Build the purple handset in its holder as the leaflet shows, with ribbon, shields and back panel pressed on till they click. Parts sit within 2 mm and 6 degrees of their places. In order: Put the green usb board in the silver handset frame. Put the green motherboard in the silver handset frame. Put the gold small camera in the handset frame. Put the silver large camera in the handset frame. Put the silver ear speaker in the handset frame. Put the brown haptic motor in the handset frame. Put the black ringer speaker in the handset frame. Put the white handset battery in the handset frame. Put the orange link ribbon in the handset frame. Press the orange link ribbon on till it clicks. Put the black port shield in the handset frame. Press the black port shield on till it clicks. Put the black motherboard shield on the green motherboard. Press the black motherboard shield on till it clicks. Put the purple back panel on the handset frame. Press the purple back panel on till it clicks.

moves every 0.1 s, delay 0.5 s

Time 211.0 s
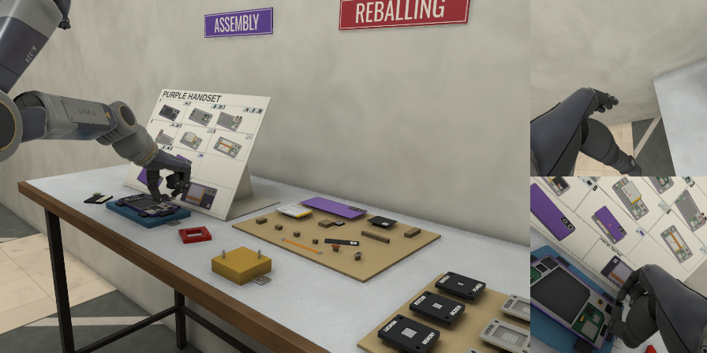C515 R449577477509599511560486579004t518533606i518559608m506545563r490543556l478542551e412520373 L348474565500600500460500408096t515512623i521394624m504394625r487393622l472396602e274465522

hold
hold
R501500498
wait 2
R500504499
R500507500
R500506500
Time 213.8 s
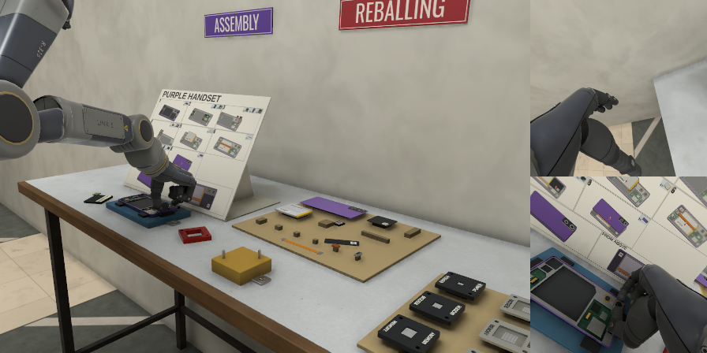C515 R448581477490598517562493578004t517533607i518559608m506545563r490543556l478542551e418520372 L349474565500600500460500408096t515512623i521394624m504394625r487393622l472396602e274465522

Rt500497500i500502500
Rt500496501i500504500
Rt500498500
Rt500499500m500499502r500499502l500499501
hold
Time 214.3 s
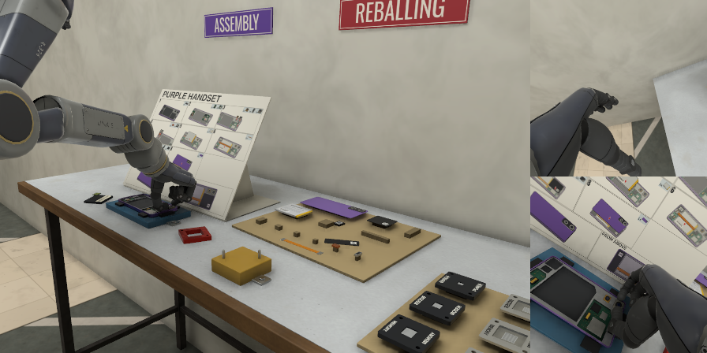C515 R448581477490598517562493578004t517533607i518559608m506545563r490543556l478542551e418519372 L348474565500600500460500408096t515512623i521394624m504394625r487393622l472396602e274465522

Rm500499505r500498503
R500498499m500500506r500497503l501498505
R500496499m500500506r500499506l501499504
R501491499499500501500m500500505
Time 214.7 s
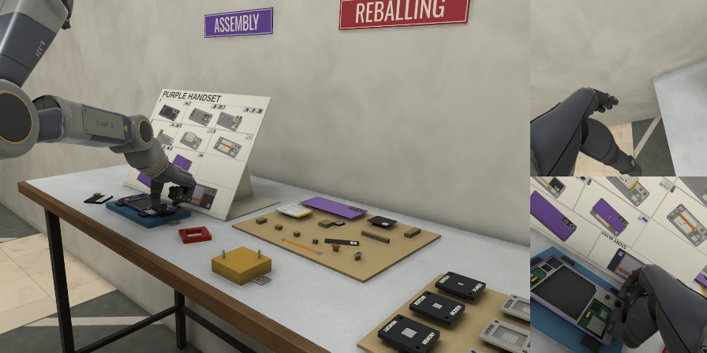C515 R448581476491598517562493578008t517530607i518563608m506545563r490543556l478542551e418519372 L348474565500600500460500408096t515512623i521394624m504394625r487393622l472396602e274465522

R503486498498500502500m500500504r500500503l500500502
R504483497496500502500r500500502
R505484496496500503500r500500502l500500502
R503490498
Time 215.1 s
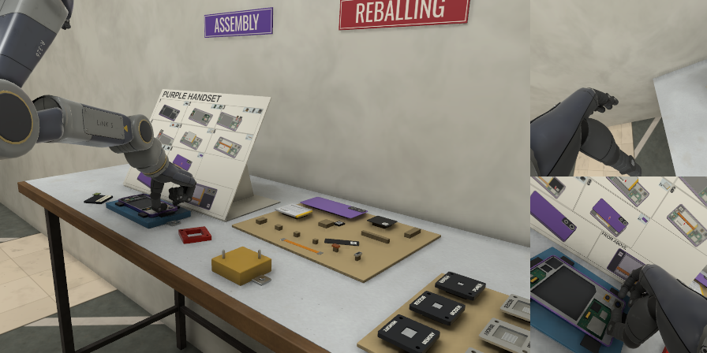C515 R448581476491598517562493578008t517530607i518563608m506543568r490540559l478541552e418519372 L348474565500600500460500408096t515512623i521394624m504394625r487393622l472396602e274465522

R501497499499500501500r500500502l500500502
R500499499
hold
R502499497t500499500i499502500l501499501
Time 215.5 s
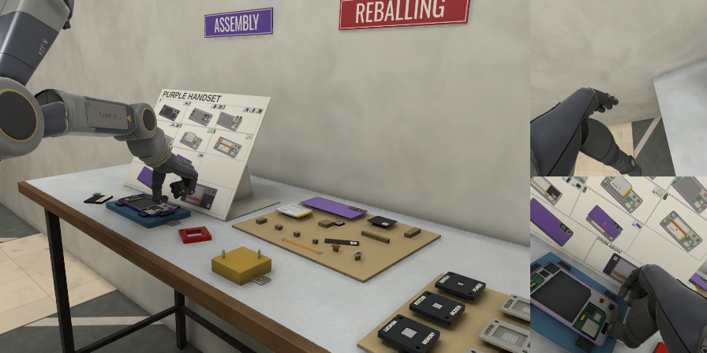C515 R449577476489598514562496578008t517530607i518563608m506543573r490540564l478540556e420519372 L348474565500600500460500408096t515512623i521394624m504394625r487393622l472396602e274465522

R511493491500501499500
R521486483500502500500e508488488
R532489474500503500500e512482483
R540495468500503500500
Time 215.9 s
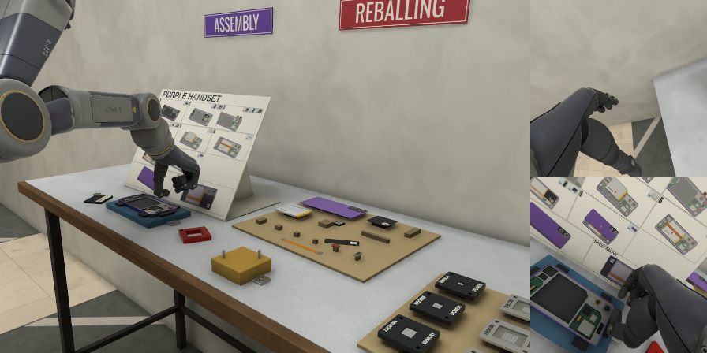C515 R450573475486598511562500578009t517530607i518563608m506543574r490540566l478540559e421520372 L348474565500600500460500408096t515512623i521394624m504394625r487393622l472396602e274465522

R544499467500503500500
R545500468500504500500
R546500470500504500500e515481489
R547499472500504499500e506493496
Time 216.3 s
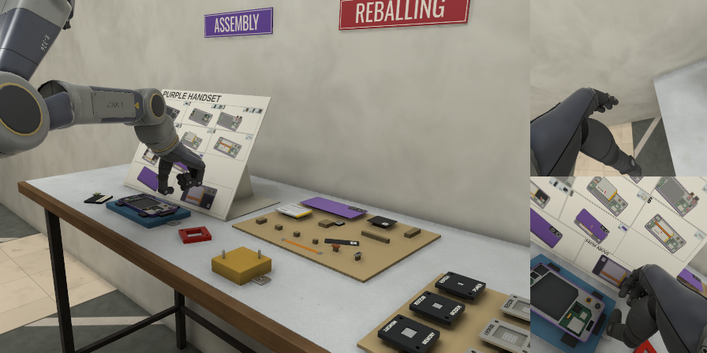C515 R453571473487598511563500578010t517529607i517565608m506544574r490540566l479539559e423517370 L348474565500600500460500408096t515512623i521394624m504394625r487393622l472396602e274465522

R547499473500504499500e498507504
R547500474501504500500e500512508
R547500474501504500500e505513511
R547500474500504500500e512507509
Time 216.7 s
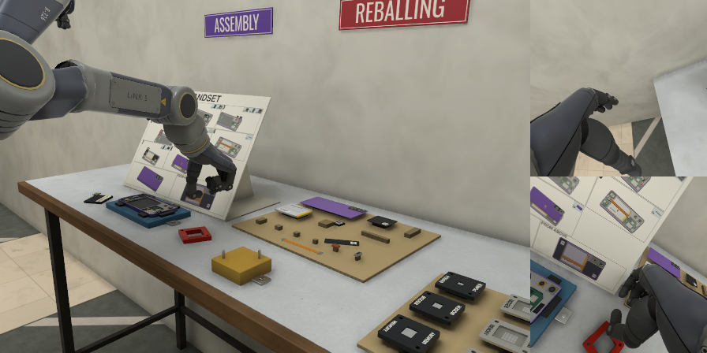C515 R470569459487598511566500575010t517529607i517565608m506544574r490540566l479539559e430507362 L348474565500600500460500408096t515512623i521394624m504394625r487393622l472396602e274465522

R547500474500504500500
R548500474500504499500
R548500474500504499500
R548499474499504499500e524502512
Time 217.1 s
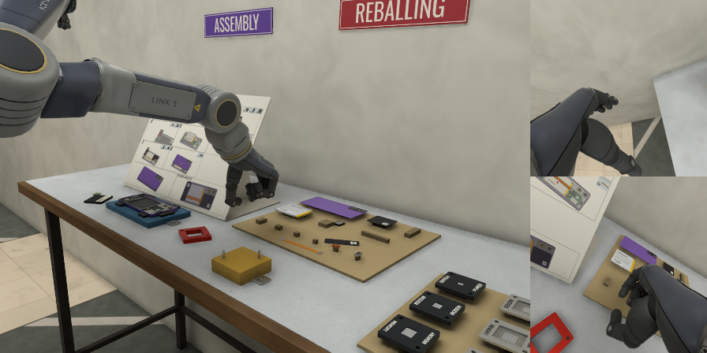C515 R491569447488599512571500571010t517529607i517565608m506544574r490540566l479539559e432507362 L349474565500600500460500408096t515512623i521394624m504394625r487393622l472396602e274465522

R546501475499504499500e524504515
R543504477500504499500
R535508481500503499500
R525513485500502499500
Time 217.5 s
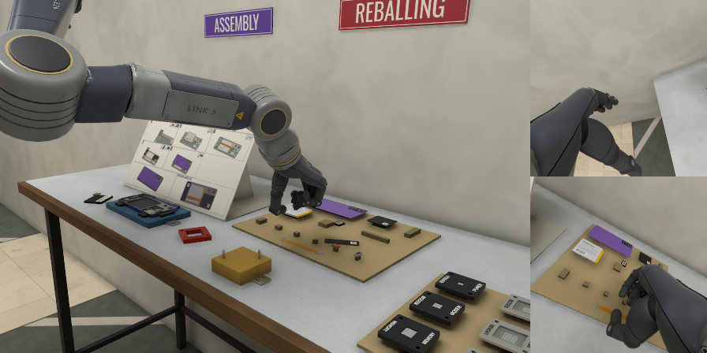C515 R515569435488598514575500566010t517529607i517565608m506544574r490540566l479539559e440508365 L349474565500600500460500408096t515512623i521394624m504394625r487393622l472396602e274465522

R513511491
R503507497500501500500
hold
hold
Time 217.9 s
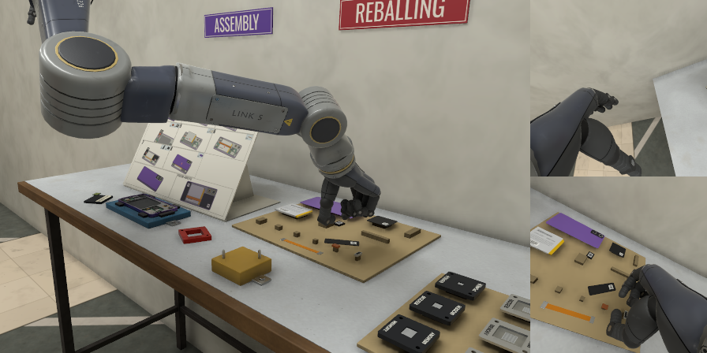C515 R536570424489598514579500561010t517529607i517565608m506544574r490540566l479539559e451508371 L349474565500600500460500408096t515512623i521394624m504394625r487393622l472396602e274465522

hold
hold
hold
hold
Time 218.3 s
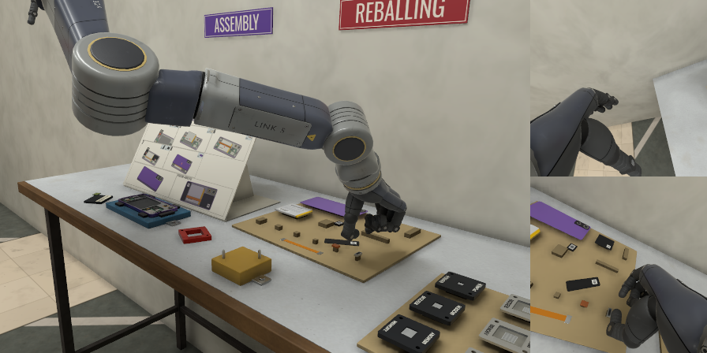C515 R543575420490598514580500560010t517529607i517565608m506544574r490540566l479539559e456508374 L349474565500600500460500408096t515512623i521394624m504394625r487393622l472396602e274465522

hold
R498499500
hold
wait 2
R498507498
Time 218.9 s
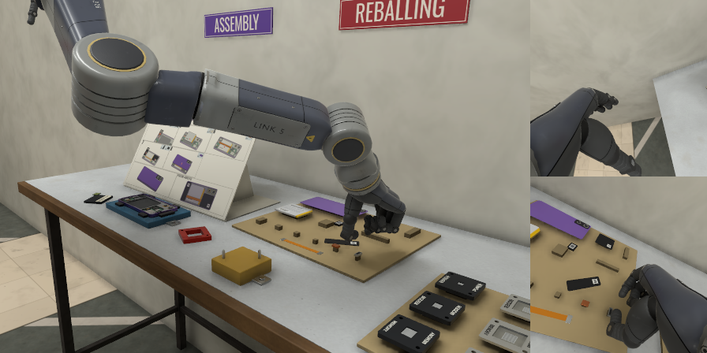C515 R543575421490598514580500560010t517529607i517565608m506544574r490540566l479539559e456508374 L349474565500600500460500408096t515512623i521394624m504394625r487393622l472396602e274465522

R498515497
R498516498500499500500
R499513499
R499508499
R499504499
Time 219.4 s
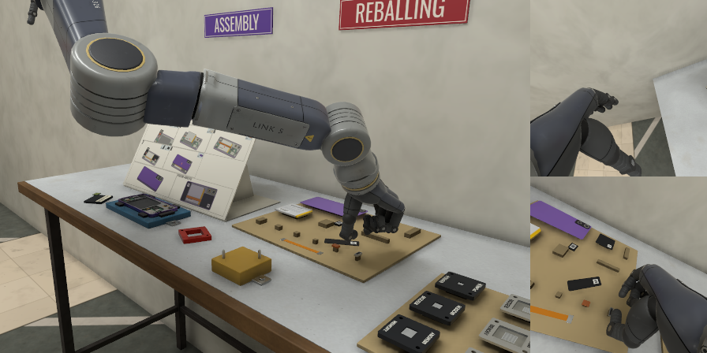C515 R542575421490598514580500560010t517529607i517565608m506544574r490540566l479539559e456508374 L349474565500600500460500408096t515512623i521394624m504394625r487393622l472396602e274465522

hold
hold
Rt500504500i501496500
Rt500505500i501495500
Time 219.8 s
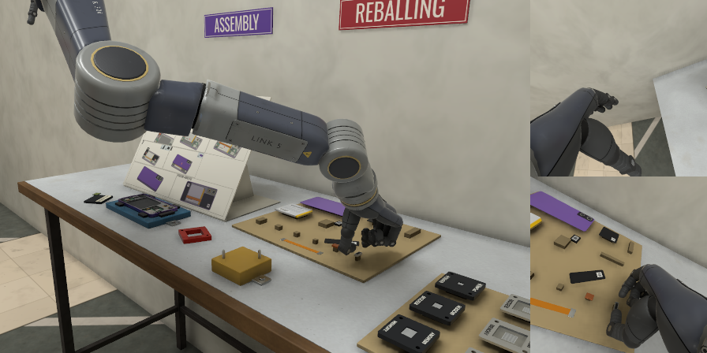C515 R542581420489598514580500560010t517529607i517565608m506544574r490540566l479539559e456510377 L349474565500600500460500408096t515512623i521394624m504394625r487393622l472396602e274465522

Ri501495500
Ri500495500
Rt500501500i500495500
Rt500501500i500495500
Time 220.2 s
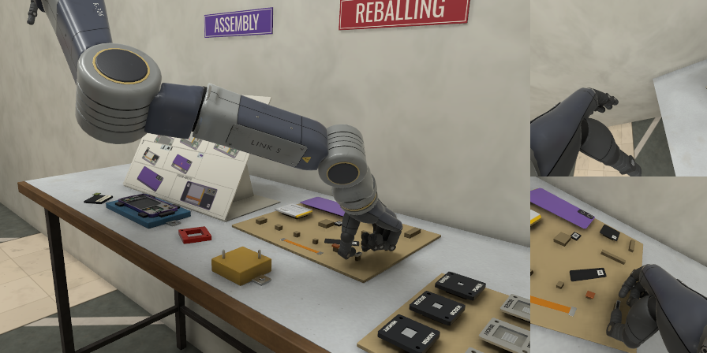C515 R542582420489598514580500560010t517529607i517565608m506544574r490540566l479539559e456511377 L349474565500600500460500408096t515512623i521394624m504394625r487393622l472396602e274465522

Rt500502500i501495500
Rt500503500i501495500
Rt500503500i501495500
Rt500503500
